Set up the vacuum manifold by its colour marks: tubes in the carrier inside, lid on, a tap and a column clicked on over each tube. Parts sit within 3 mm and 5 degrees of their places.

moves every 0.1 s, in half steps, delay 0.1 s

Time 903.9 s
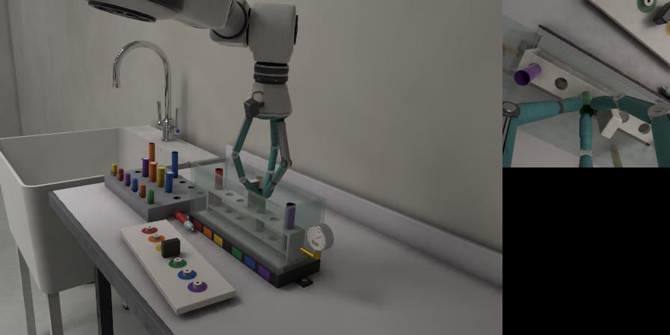C518 R509576436499600503439497579011t500489699i510506699m488506699e472490351

Rt500499500i501500500m499500500
Rt500499500i501501500m499500500
Rt500498500i501501500m498501500
Rt500497500i502501500m498501500
R497498500t500497500i502501500m498501500
Rt500497500i503501500
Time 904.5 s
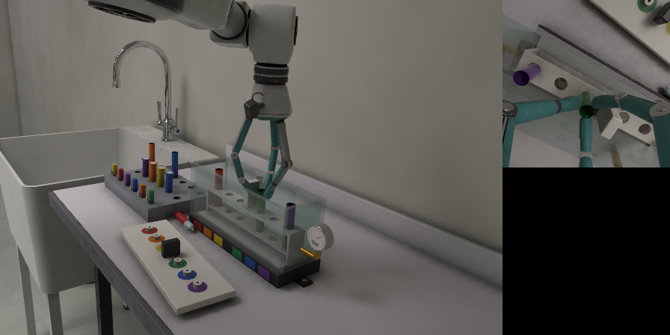C518 R509576436499600503439497579017t500486699i512507699m486508699e472490351

R497496500i502501500
R497492500m500501500
R497484500t500499501
R497474500
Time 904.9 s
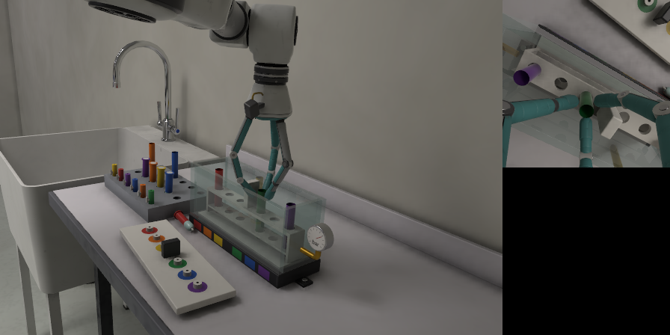C518 R509576436499600503439497579021t500483699i515509699m485509699e472490351

R497462500
R496452504500502500500
R495446512500506500500
R497448532500516500500
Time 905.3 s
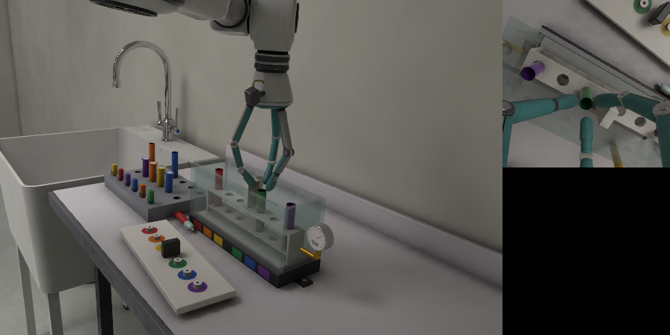C518 R509571436499600503439497579022t500482700i515509699m485509699e472489350

R497456554499528501500
R497468569497538500500
R497476581497542500500t500498500i502501500m498501500
R498486582497544500500
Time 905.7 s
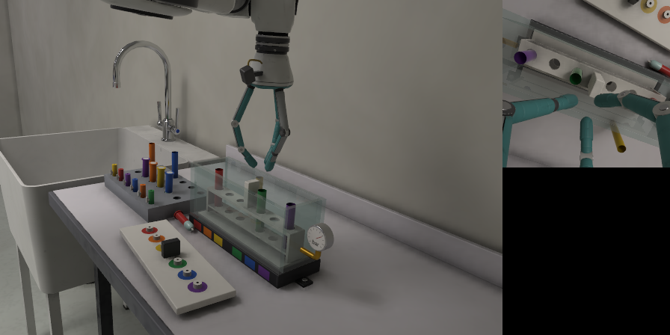C518 R509564445499600502453498588022t500482700i515509699m485509699e474489357

R495492582499544499500
R497500583499546499500e508512578
R497508583499546499500
R497518583499546499500
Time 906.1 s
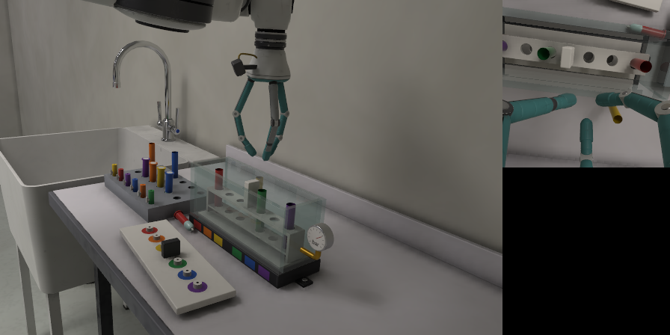C518 R509563459500600501477499597026t500480700i517510699m483510699e476492370

R497528583500544500500
R496546576500542500500
R498558566499536499500
R496562547499526499500
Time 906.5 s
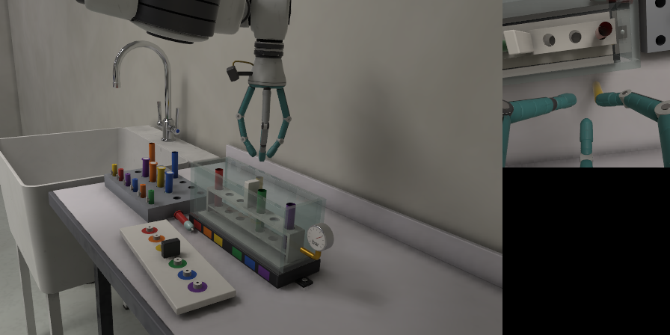C518 R509569472499600500502500600026t500480700i517510699m483510699e476495385

R497554527500516497500
R497534511
R497516503
hold
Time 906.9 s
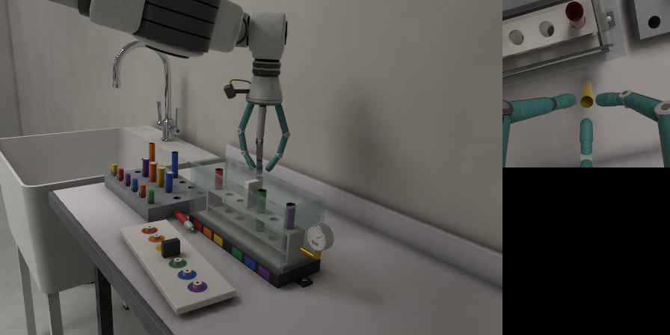C518 R509577477500600499511501599026t500480700i517510699m483510699e475500392

hold
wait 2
R496502498
R496510498
R496518498
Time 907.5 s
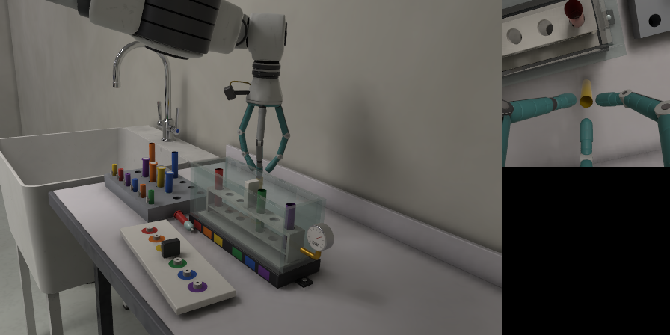C518 R509578477500600500512500599026t500480700i517510699m483510699e475500392

R496524498
R497522500
R497518500
R497510500
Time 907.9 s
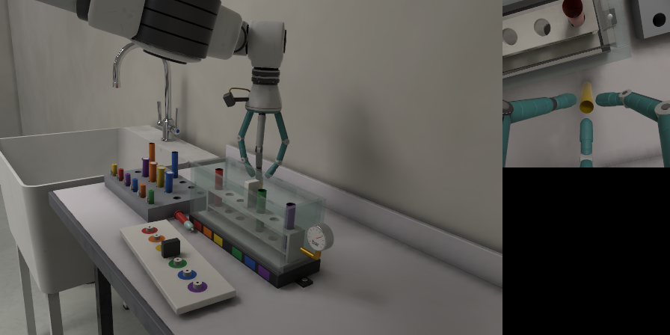C518 R509582477500600500512500599026t500480700i517510699m483510699e474502392

hold
hold
Rt500504500i498499500m502498500
Rt500506500i496498500m504497500
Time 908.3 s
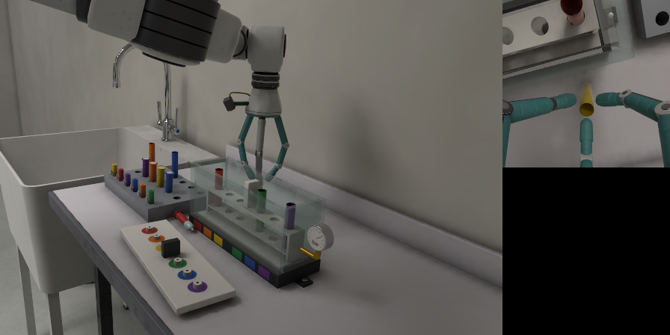C518 R509584477500600500512500599026t500480700i517510699m483510699e474503392

Rt500506500
Rt500506500i496498500m504498500
Rt500506500i496498500m504498500
Rt500506500i496498500m504498500
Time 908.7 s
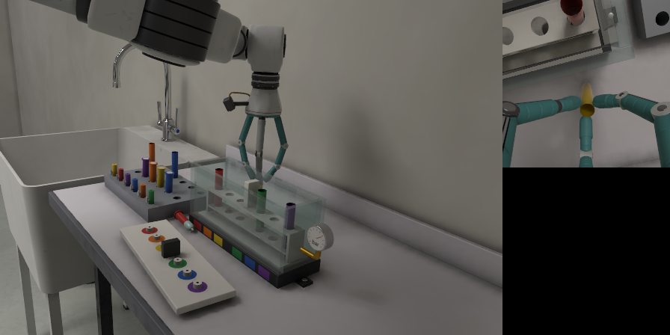C518 R509584477500600500512500599015t500487700i513508699m487507699e474503392

Rt500503499i497498499m503498499
Rt500506497i492495496m508495496
R497494500t500507497i491494496m510494496
R496470501t500507497
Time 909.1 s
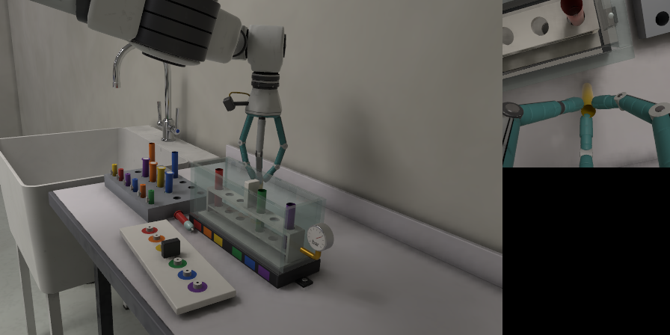C518 R509584477500600500512500599011t500490700i511507699m488507699e474503392

R496440501m509495497e507472499
R496406498
R495384494t500506498
R494372487500502500500
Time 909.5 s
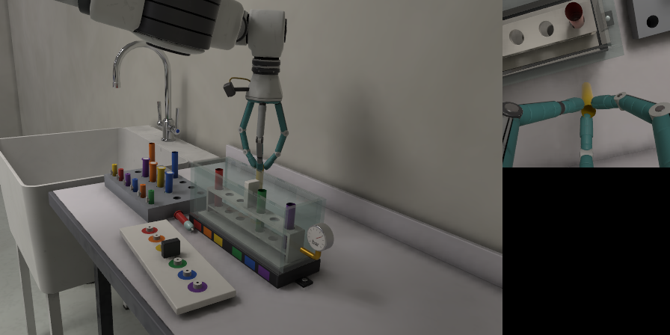C518 R509574477501600500512500599011t500490699i511507699m489507699e475499391

R490368480500506503500
R486370467499510501500
R480374454499512501500
R474384438500516500500e508454442
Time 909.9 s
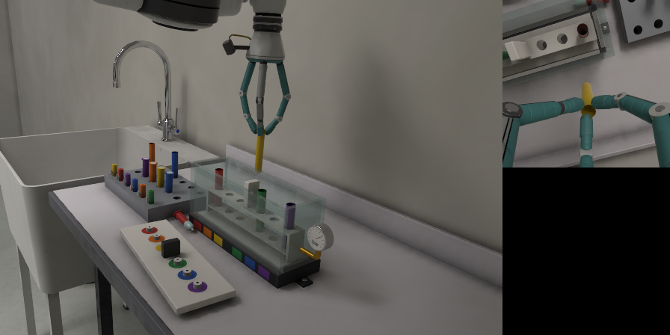C518 R508553473500600500515500599011t500490699i511507699m489507699e477491388

R469398423500520500500
R464422409500526500500i491496497
R462452403499528501500
R467496412499524501500
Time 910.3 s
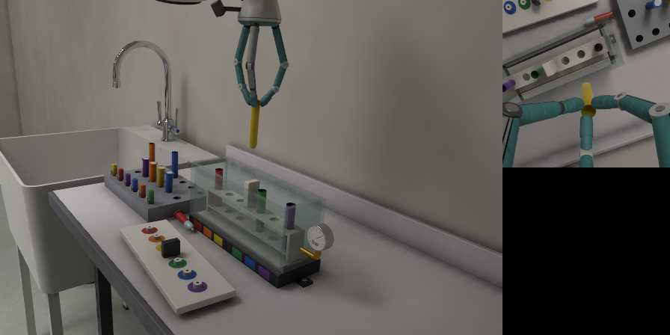C518 R504537461501600501527499596011t500490699i511507699m488507699e478485376

R471532429499520501500
R481552455
R487552477
R492534491
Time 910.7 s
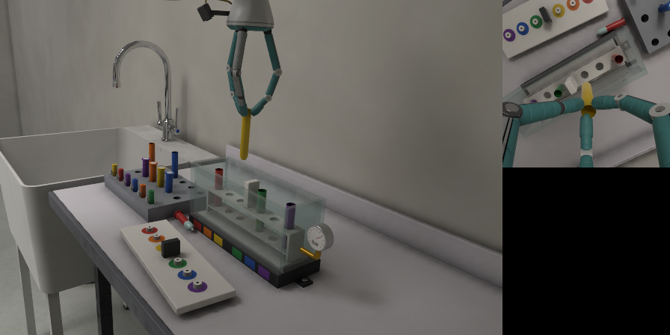C518 R500542449500600500537500593011t500490699i511507699m488507699e476485363

R496516498
hold
R497498500
hold
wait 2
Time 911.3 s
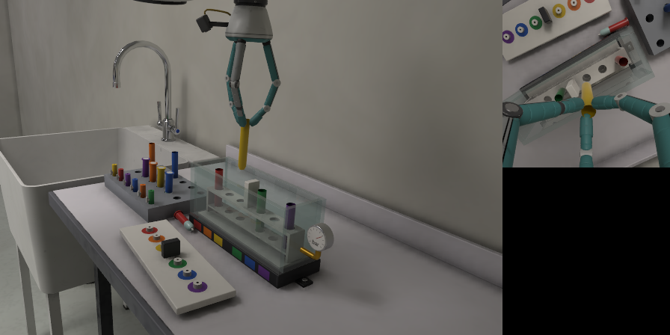C518 R499545449500600500537500593011t500490699i511507699m488507699e475486361

R495518497503502497500
R493540495504502496500
R493554493
R495558497
R496558498
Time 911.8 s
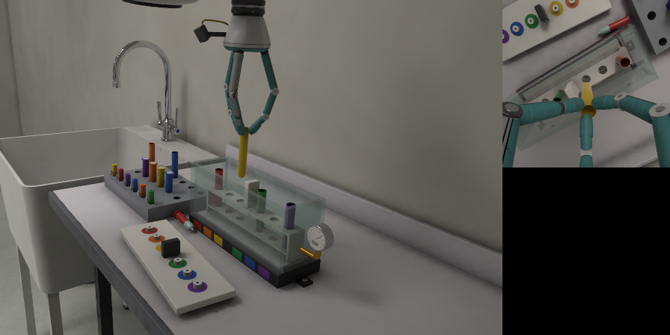C518 R499551448502600501538498592011t500490699i511507699m488507699e475487359

R497560500
R497562500
R496562498
R496562498
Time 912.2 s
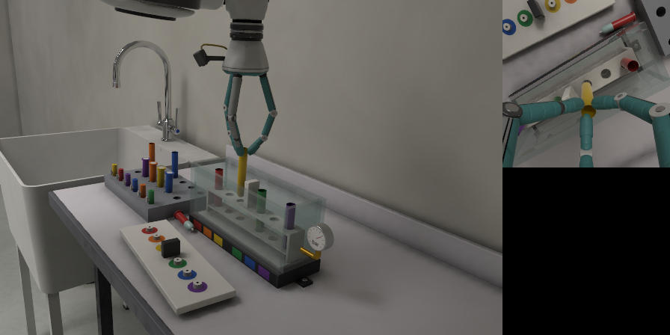C518 R499561448502600502538498592011t500490699i511507699m488507699e474490358

R496560501e497510497
R497556500
R497546500
R497530500
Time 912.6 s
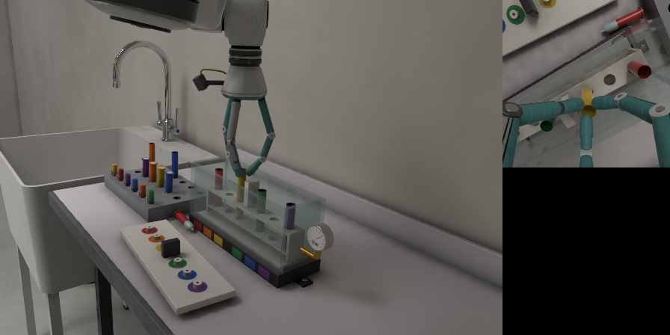C518 R499570448502600502538498592011t500490699i511507699m488507699e474492358

hold
hold
hold
R496496498
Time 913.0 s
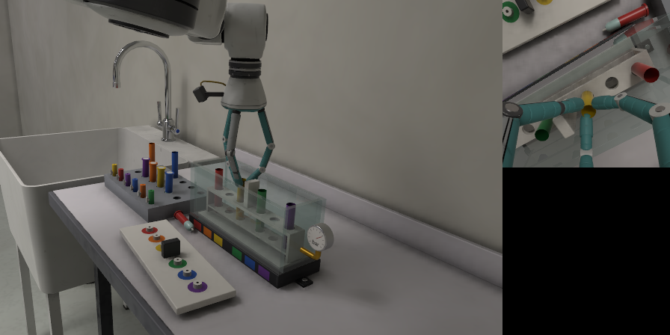C518 R499576448502600502538498592011t500490699i511507699m488507699e474493359

hold
R496496498501498499500
Rt500505499m510495496
R496498498503498497500
R496500498
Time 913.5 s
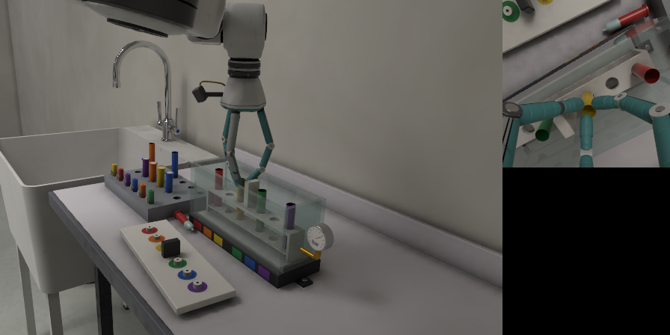C518 R499576448502600502537497593011t500490700i511507699m489507699e474493358

R496502498
R497502500
Rt500503499i495498498m505498498
Rt500500499i500500501m500500501
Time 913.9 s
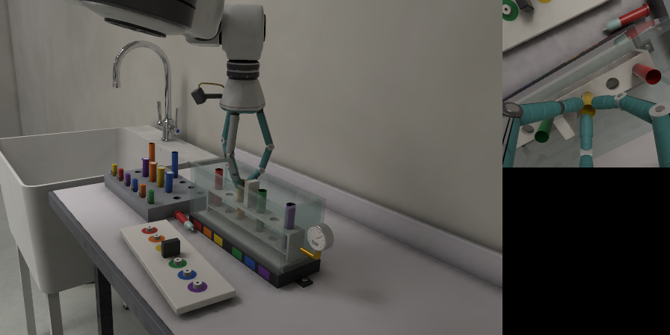C518 R499576448503600503537496593011t500490700i511507699m489507699e474493357

Rt500499500i501500500m499500500
Rt500498500i501501500m499501500
Rt500498500i502501499m498501499
Rt500497500i502502500
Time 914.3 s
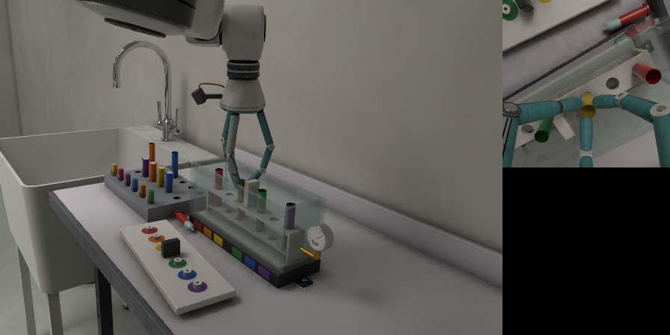C518 R499576448503600503537496593015t500488700i513508699m487508699e474493357

Rt500494500i504502500m497502500
Ri502501500m498501500
Ri501500500m499500500
hold
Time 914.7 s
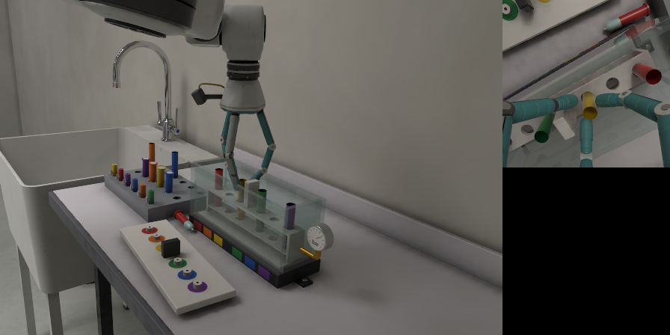C518 R499576448503600503537496593024t500482700i516510699m484509699e474493357

R497494500
R497490500
R497480500
R497468500
R494456503
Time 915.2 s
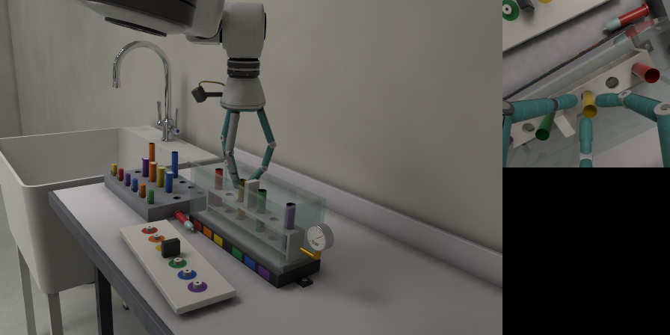C518 R499575448503600503537496593023t500482700i516509699m484509699e474493357

R491444508
R477440528
R460444557499498501500
R441458587
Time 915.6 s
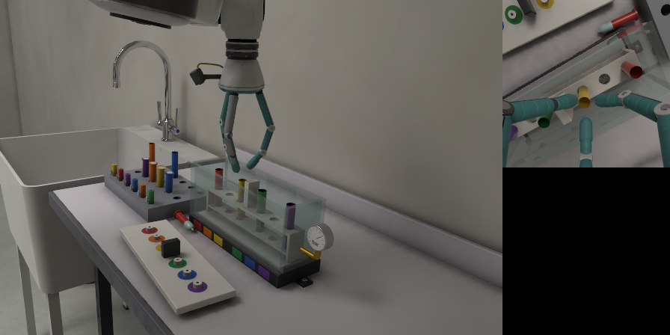C518 R498566450503600503537496593023t500482700i516509699m484509699e474491358

R430472605499496501500
R424484613499496501500t500498500i501501500m499501500e510518604
R421492616499496501500e505516611
R420498617499496501500e499516613
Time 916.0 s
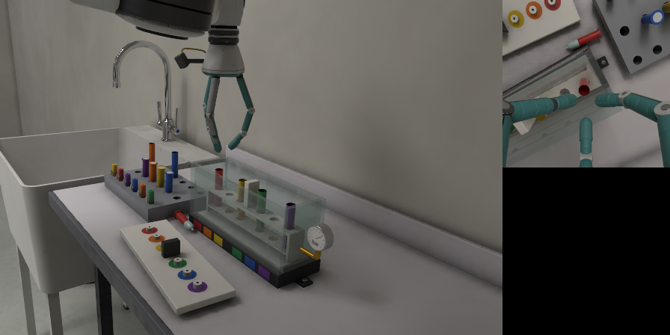C518 R488562465502600503535497593024t500481700i516510699m484509699e476494372

R420504617499496501500i501500500e493518616
R421510616499496501500
R421514616
R423520615500496500500
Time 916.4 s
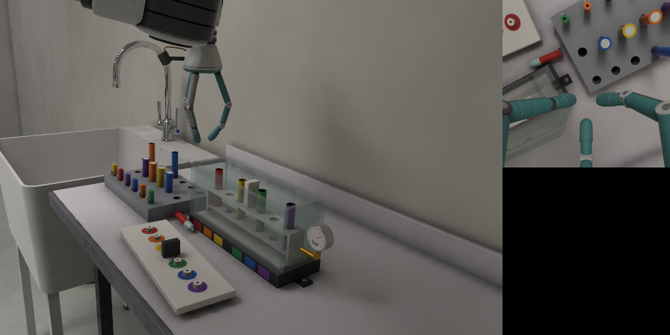C518 R474563487501600501533499594027t500480700i517510699m483510699e475497392

R423526615500496500500
R424534610500496500500
R427542605500496500500
R440548586e458520585
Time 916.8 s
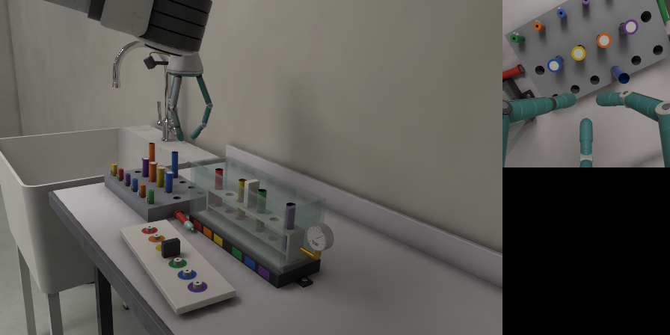C518 R461568506500600500531500595027t500480700i517510699m483510699e470501412

R455548561500498500500
R475538535
R486524515
hold
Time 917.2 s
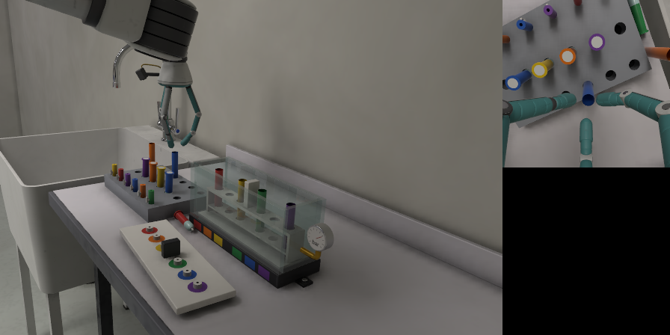C518 R454576516500600499530500595027t500480700i517510699m483510699e463504425

hold
hold
R497502500
R497510500
R497520500
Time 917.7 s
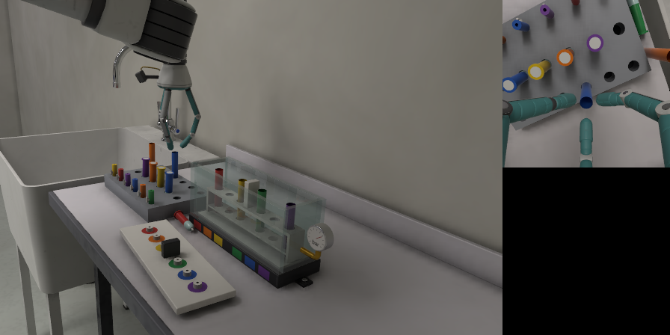C518 R454577517500600500530500595027t500480700i517510699m483510699e463505425

R497524500
R499524499
R499520499
hold
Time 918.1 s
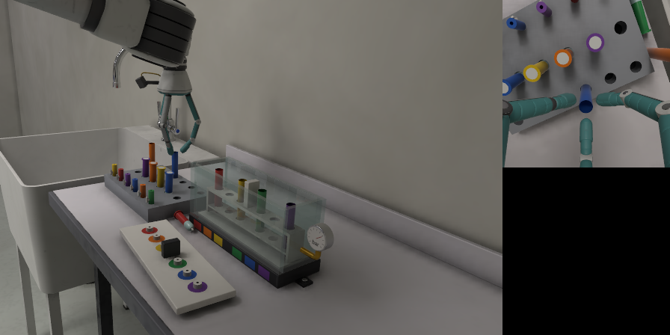C518 R454581517500600500530500595027t500480700i517510699m483510699e462506425

R497504500
hold
Rt500503500i498499500m502499500
Rt500505500i496498500m504498500
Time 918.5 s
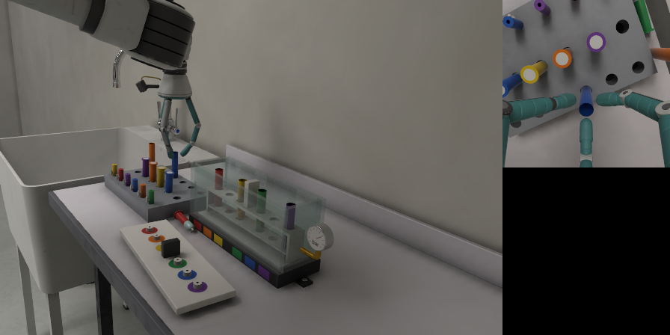C518 R454583517500600500530500595027t500480700i517510699m483510699e462507425

Rt500505500
Rt500505500i496498500m504498500
Rt500505500i496498500m503498500
Rt500505500i496498500m503498500
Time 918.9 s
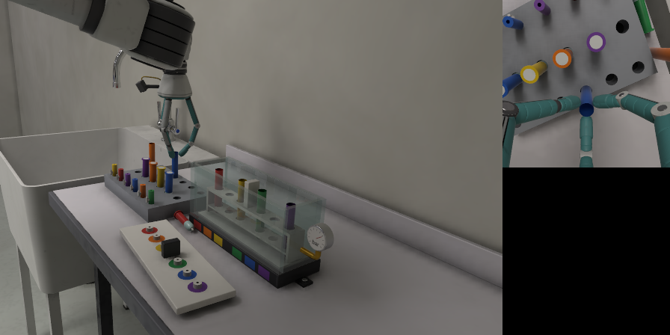C518 R454583517500600500530500595015t500487700i513508699m488507699e462507425

Rt500501500i500499500m499500500
Rt500504498i495497498m505497498
R497494500t500507497i491494496m510494496
R497468500i491495497
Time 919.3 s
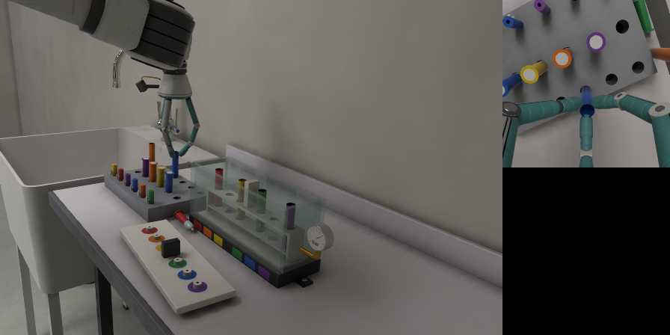C518 R454583517500600500530500595013t500489699i511507699m488507699e462507425

R496438498
R497410497
R500396492500498500500i492496497
R516394473e525450477
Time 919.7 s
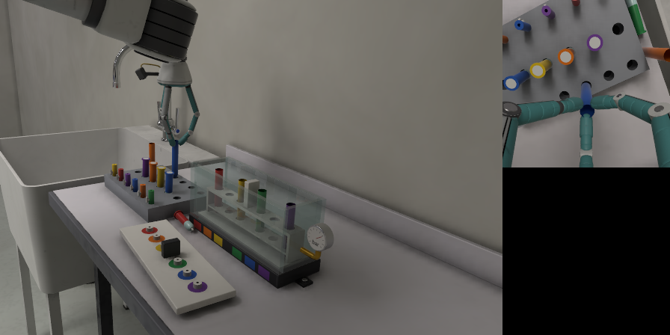C518 R454573517500600500530500595011t500489699i511506699m488507699e463504425

R531400448500494500500e535450455
R550412424500494500500
R558422408499492501500
R565434402499492501500
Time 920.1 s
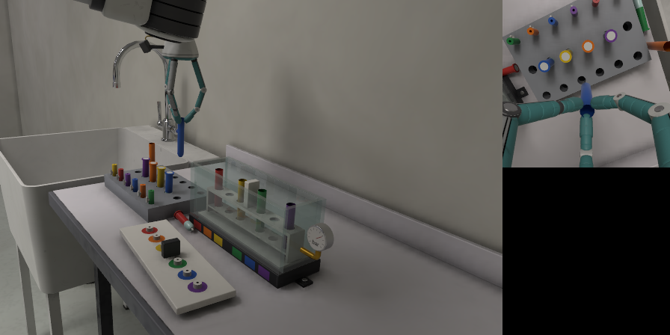C518 R459559510500600501528499596011t500489699i511506699m488507699e468496418

R567440398497492500500
R570448395497492500500
R570452392497490500500
R570458392500490500500i492497497e519476395
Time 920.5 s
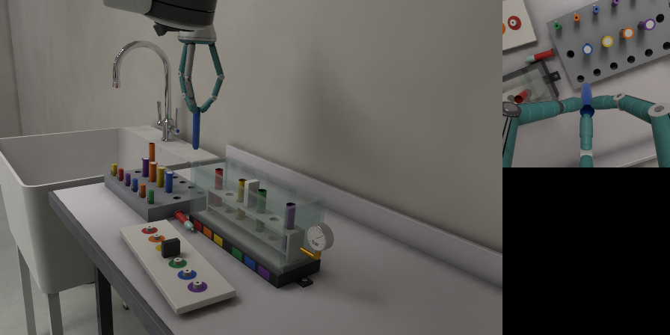C518 R472548491500600500522500597011t500489699i511506699m488507699e474492402

R570460389500490500500e515472393
R570464389500492500500
R570468389499492501500
R571472391499490501500
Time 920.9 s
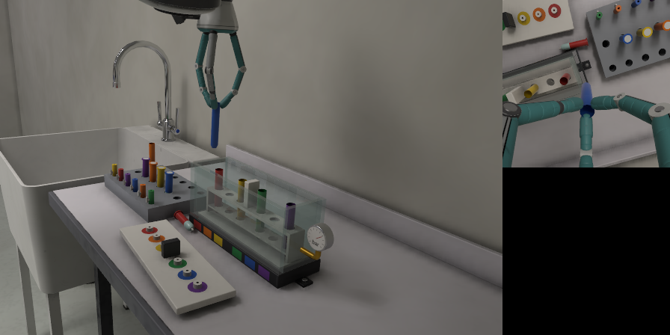C518 R485542473500600501517499599011t500489699i510507699m488507699e477487384

R573474389497490500500
R574478388499490499500
R573482387499490499500
R573490387499492499500
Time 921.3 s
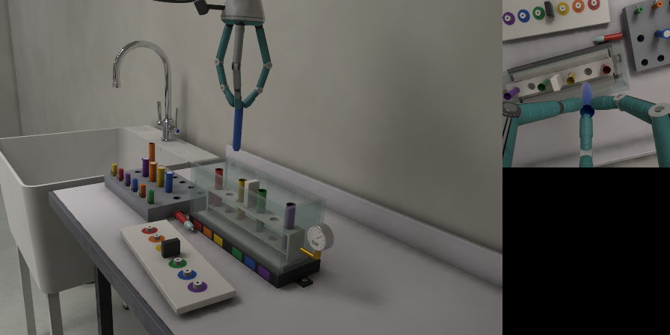C518 R496538457500600500512500599011t500489699i510507699m488507699e477485369

R572498388499492499500
R568512393500492500500
R562526404500492500500
R545538428
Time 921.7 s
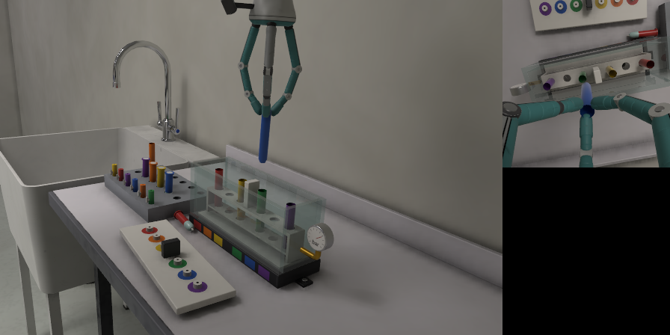C518 R509538438500600500507500600011t500489699i510507699m488507699e474483354

R527540458499496499500
R510530481
hold
hold
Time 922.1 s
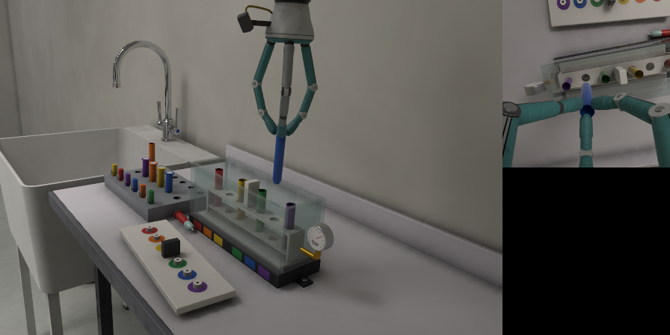C518 R515545428499600500504500600011t500489699i510507699m488507699e472483348

hold
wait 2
Rt500505499m510496497
R496498501
hold
